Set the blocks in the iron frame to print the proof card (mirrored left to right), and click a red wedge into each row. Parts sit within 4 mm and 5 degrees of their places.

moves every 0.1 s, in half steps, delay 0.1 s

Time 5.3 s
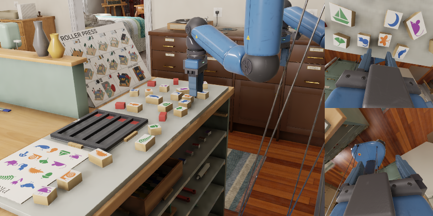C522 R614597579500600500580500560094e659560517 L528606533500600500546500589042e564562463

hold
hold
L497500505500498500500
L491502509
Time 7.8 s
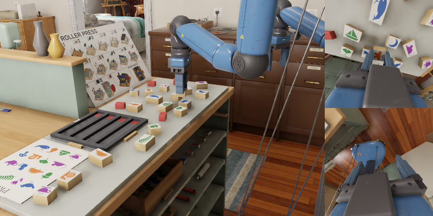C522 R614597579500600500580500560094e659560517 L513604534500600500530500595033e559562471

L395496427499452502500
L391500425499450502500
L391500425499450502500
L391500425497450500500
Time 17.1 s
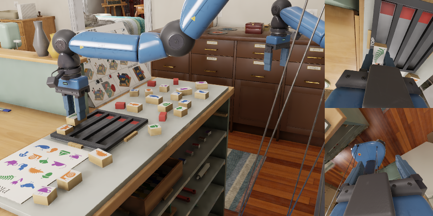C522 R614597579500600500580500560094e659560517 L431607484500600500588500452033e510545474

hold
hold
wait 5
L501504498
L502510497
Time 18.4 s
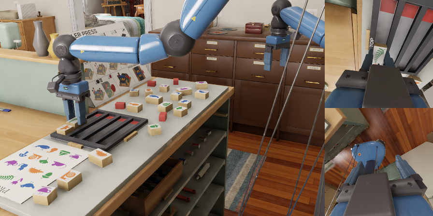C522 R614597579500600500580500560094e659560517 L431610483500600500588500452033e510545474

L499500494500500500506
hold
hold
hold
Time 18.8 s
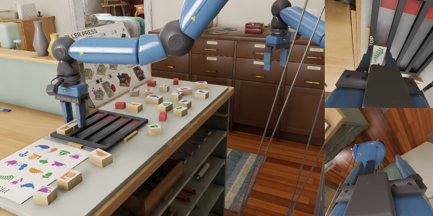C522 R614597579500600500580500560094e659560517 L430611482500600500588500452043e510545473

L499490502
L499480502
L504472505
L512470514500500500506
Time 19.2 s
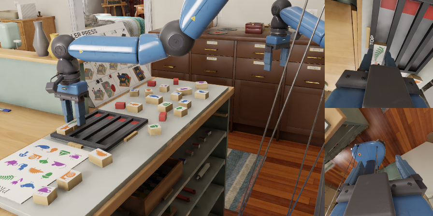C522 R614597579500600500580500560094e659560517 L430609482500600500588500452039e510545473

L527480534
L544492556500498500500
L559498576500496500500
L568500590500496500500
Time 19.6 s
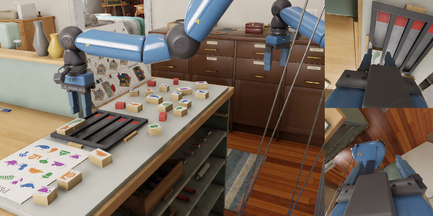C522 R614597579500600500580500560094e659560517 L436605489500600500588500453041e515549476

L572500596500496500500
L573500594501496498500
L573500594501496498500
L573500594500496500500
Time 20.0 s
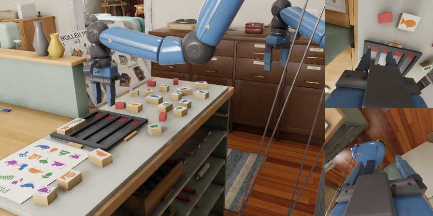C522 R614597579500600500580500560094e659560517 L452604510499600500590501456045e526554481

L572502596500496500500
L572500596501496498500
L573500594501496498500
L573500594501496498500
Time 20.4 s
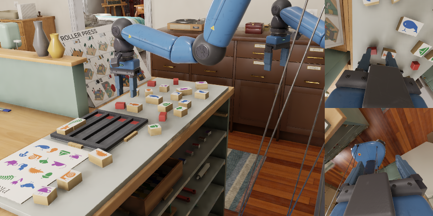C522 R614597579500600500580500560094e659560517 L468605531499600500591501459045e534556487

L572500596501496498500
L572500596501496498500
L571500593500496500500
L570500592500496500500
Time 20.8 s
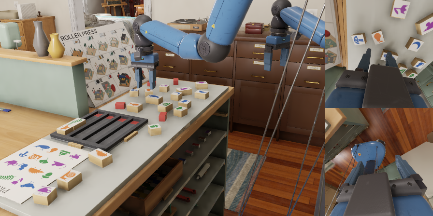C522 R614597579500600500580500560094e659560517 L484605552500600500592500462045e538555494

L561498580
L546500563501498498500
L529502538
L514504518
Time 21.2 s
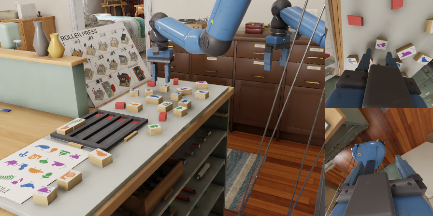C522 R614597579500600500580500560094e659560517 L497605570500600499593500464045e540552502

L504506505
L500506500
hold
hold
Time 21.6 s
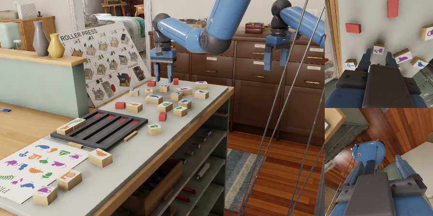C522 R614597579500600500580500560094e659560517 L499606572500600500593500464045e540552504

hold
L498510499500498500500
L497522498
L497528498
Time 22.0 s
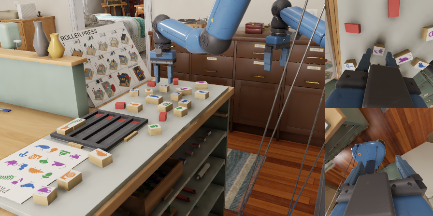C522 R614597579500600500580500560094e659560517 L499608572500600500594500465045e540552504

L498528499500500500479
L500516500
hold
hold
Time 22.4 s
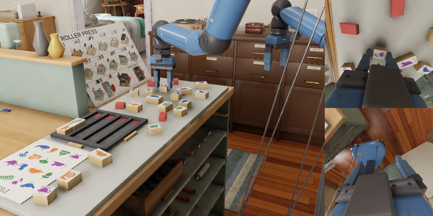C522 R614597579500600500580500560094e659560517 L499612572500600500594500465045e540552504

L501500498
hold
hold
L496490495500496500500
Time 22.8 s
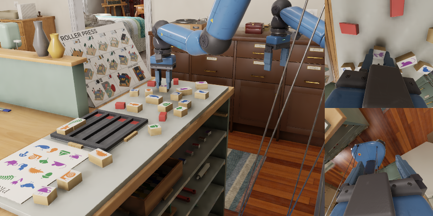C522 R614597579500600500580500560094e659560517 L499612572500600500594500465033e540552503

L491478489500488500500
L479464475500470500500
L467458457500452500500
L454466440500436500500
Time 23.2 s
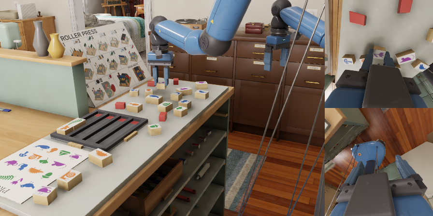C522 R614597579500600500580500560094e659560517 L495607567500600500598500481033e540553502

L444482430500424500500
L440492425500420500500
L440498425498418499500
L442500426497418500500
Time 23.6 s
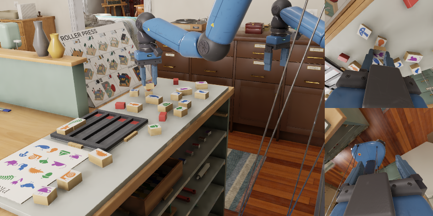C522 R614597579500600500580500560094e659560517 L483603552500600501592499538033e538554495

L441500428499418502500
L442500426500418500500
L442498426500418500500
L442498426499420502500
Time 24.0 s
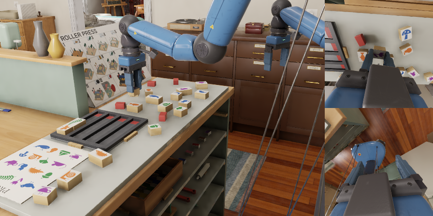C522 R614597579500600500580500560094e659560517 L470603536501600500552499586033e534555489

L440500425499420502500
L442500426500418500500
L442498426500418500500
L442500426498418499500
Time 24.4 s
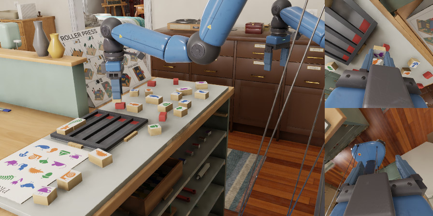C522 R614597579500600500580500560094e659560517 L457603519500600501492499600033e529554485

L442500426499418502500
L442498426499420502500
L444498430500422500500
L453506439500432500500
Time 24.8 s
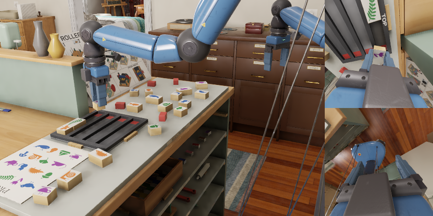C522 R614597579500600500580500560094e659560517 L444603503500600500435500576033e521551481

L462512450499446502500
L476514468499466502500
L489514487500484500500
L497512498
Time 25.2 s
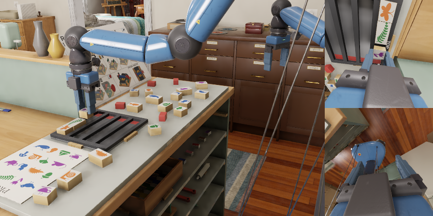C522 R614597579500600500580500560094e659560517 L437606494500600500413500549033e515549477

L500506500
L500502500
hold
hold
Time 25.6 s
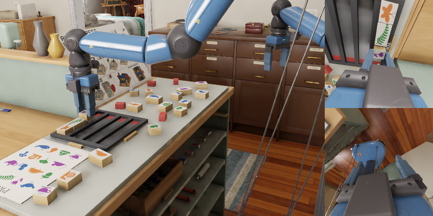C522 R614597579500600500580500560094e659560517 L436607493500600500412500548033e515548477

L500504500
L500510500
L500516497
L496516495
L496512492
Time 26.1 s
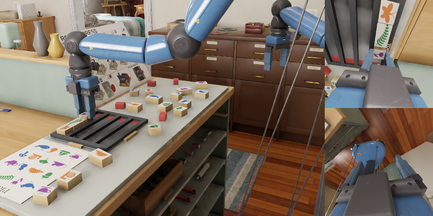C522 R614597579500600500580500560094e659560517 L436609493500600500412500548033e514548477

L496504492500500500510
L499502494499500502506
hold
hold
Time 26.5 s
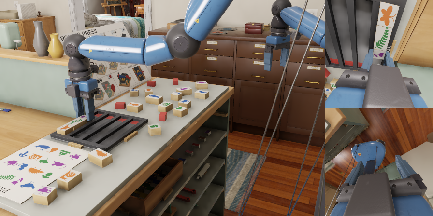C522 R614597579500600500580500559094e659560517 L436611492500600500412500548033e514548477

L498498499
L498490499
L500480500
L502470501
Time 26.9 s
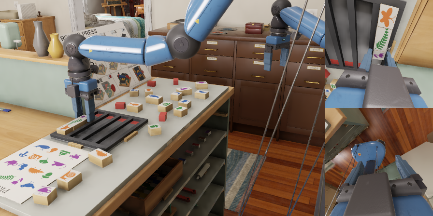C522 R614597579500600500580500560094e659560517 L435610492500600500412500548039e514548477

L508468503501502498506
L519480511501508498500
L538494522500518500500
L566498538500530500500
